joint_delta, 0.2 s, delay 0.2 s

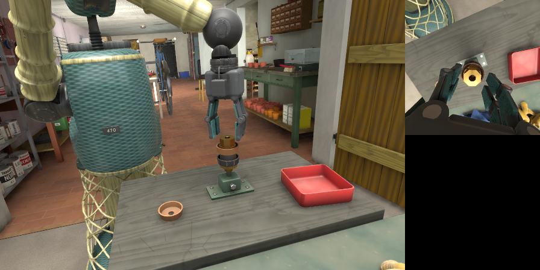R joints 143 -13 54 91 -26 -60 106, 583 305 174, 0 0 -100, 65 76 0, 54. Torso joints 485. Camera 1110 90 362, -91 26 -33, 30 95 -8

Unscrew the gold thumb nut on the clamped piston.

R504488484506515519563500
